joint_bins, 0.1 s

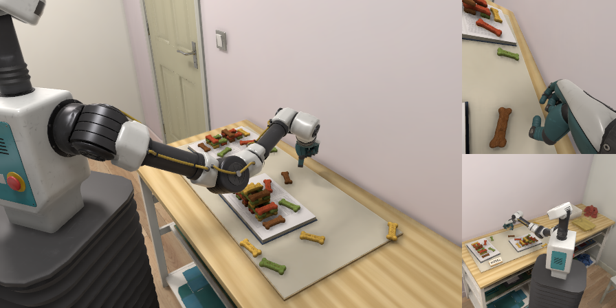R joints 41 38 62 43 -69 -22, 581 -526 55, 0 0 -100, 100 6 0, 15, tips 17 26 106, 17 68 108, 7 43 74, -10 40 66, -22 39 59. Torso joints 320. Base. Camera -501 -681 734, 80 31 -51, 34 -94 -5

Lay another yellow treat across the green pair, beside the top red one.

128 128 128 128 128 128 40 128 128 128 128 128 128 128 128 128 128 128 128 128 128 128 128 120 115 126
